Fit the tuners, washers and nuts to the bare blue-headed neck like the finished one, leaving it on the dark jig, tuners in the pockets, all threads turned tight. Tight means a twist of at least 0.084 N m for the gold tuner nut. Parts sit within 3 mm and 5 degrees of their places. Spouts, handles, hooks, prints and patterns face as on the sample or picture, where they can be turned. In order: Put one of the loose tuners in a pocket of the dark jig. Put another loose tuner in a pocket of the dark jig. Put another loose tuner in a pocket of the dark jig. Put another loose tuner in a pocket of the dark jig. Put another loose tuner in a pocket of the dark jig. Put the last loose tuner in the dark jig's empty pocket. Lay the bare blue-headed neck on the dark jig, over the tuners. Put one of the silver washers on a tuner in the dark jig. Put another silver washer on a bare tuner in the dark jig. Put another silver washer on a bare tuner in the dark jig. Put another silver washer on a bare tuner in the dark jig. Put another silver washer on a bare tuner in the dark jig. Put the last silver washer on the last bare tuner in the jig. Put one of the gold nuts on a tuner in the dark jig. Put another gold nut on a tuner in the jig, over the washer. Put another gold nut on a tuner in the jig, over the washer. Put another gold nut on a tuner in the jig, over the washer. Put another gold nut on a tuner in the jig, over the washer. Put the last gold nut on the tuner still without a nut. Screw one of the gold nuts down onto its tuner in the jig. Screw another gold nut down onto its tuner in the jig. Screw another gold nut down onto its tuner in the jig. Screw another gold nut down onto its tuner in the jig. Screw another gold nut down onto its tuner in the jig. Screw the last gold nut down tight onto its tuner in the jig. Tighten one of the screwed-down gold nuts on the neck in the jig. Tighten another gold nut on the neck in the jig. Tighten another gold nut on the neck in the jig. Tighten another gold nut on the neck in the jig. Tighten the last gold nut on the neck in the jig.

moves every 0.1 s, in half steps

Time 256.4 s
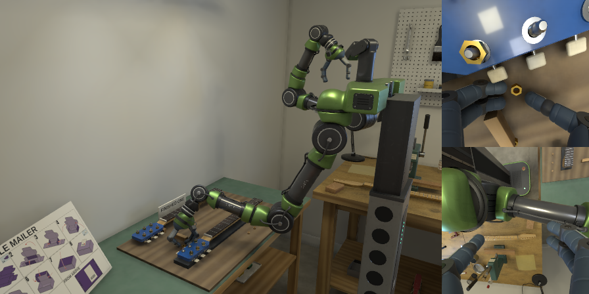C516 R640531671512598487419517555090t500446646i512553647m488553647e600559710 L462700571494600497415494448020t500519629i512482631m488482630e563659559

Lt500496500i500505500m500505500
Lt500496500i500505500m500505500
Lt500496500i500505500m500505500
Lt500496500i500505500m500505500
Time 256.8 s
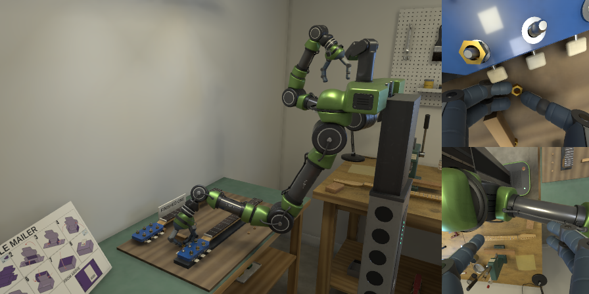C516 R640531671512598487419517555090t500446646i512553647m488553647e600559710 L462700571494600497415494448009t500515629i512488631m488488630e563659559

Lt500496500i500505500m500505500
Lt500500501i500501500m500505500
Lt500501500m500505500
Lt500499500i500501499m500499500
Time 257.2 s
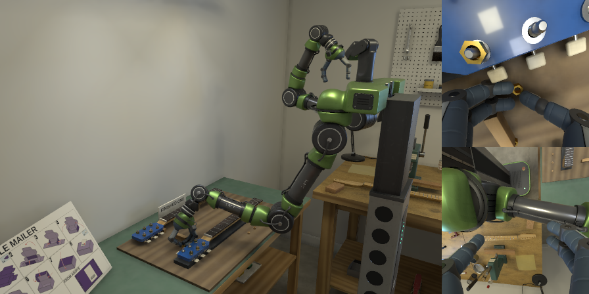C516 R640531671512598487419517555090t500446646i512553647m488553647e600559710 L462700571494600497415494448005t500514630i512489631m488493631e563659559

Lt500497498i500503498m500500499
Lt500496498m500500499
Li500504499
hold
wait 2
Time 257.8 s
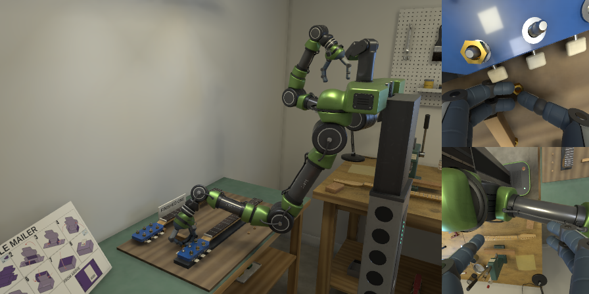C516 R640531671512598487419517555090t500446646i512553647m488553647e600559710 L462699571494600497415494448002t500511628i512490631m488493630e563659559

L501494498t500499500i500503499
L501486498i500502499
L501476498
L501468498500498500500
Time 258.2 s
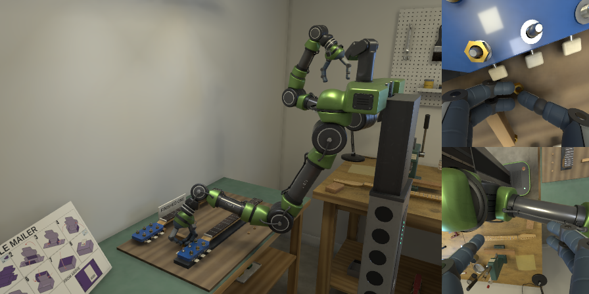C516 R640531671512598487419517555090t500446646i512553647m488553647e600559710 L462697571494600497415494448002t500512629i512491631m488493630e563659559

L506458492500482500500
L511452481500462500500
L518446466500436500500
L521446454500416500500
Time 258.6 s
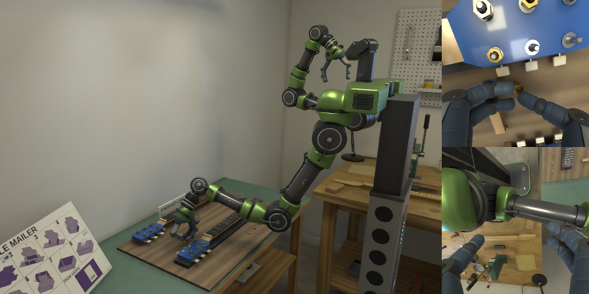C516 R640531671512598487419517555090t500446646i512553647m488553647e600559710 L464690568495600496428494431003t500512629i512491631m488493630e561658560

L524448443499404502500
L528452438497402500500
L527466443498412499500t500498499i500502499
L524480451498430499500m500501500
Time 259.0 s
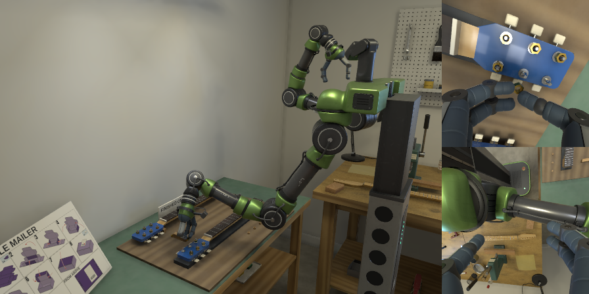C516 R640531671512598487419517555090t500446646i512553647m488553647e600559710 L468684559497600494470493405002t500511629i512491631m488493630e555656560

L516492467498454499500i500503499
hold
Li500502499
hold
